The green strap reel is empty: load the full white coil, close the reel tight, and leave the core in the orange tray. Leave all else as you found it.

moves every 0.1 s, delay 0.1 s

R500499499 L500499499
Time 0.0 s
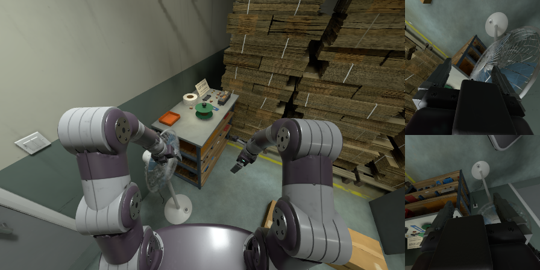C544 R546657354476596513446498416094e553551298 L459652356518595524402520492094e451544297

B502497499
B508489496
B517477491
B525466487
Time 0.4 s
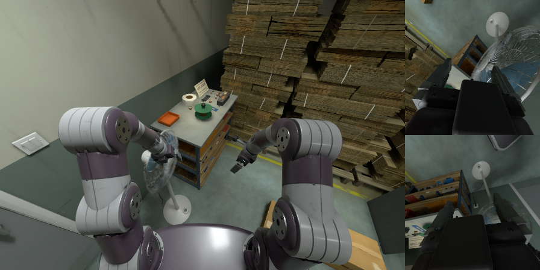C544 R547657355477596513446499416094e554552299 L460652357519595524403521492094e452544298

B531458484
B534452482
B536449480
B536450480
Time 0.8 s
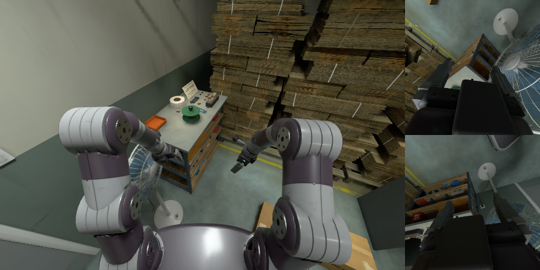C544 R546657354476596513446498416094e550552297 L459652356518596523402520492094e448544295

B534454482
B529460484
B523468487
B516478491
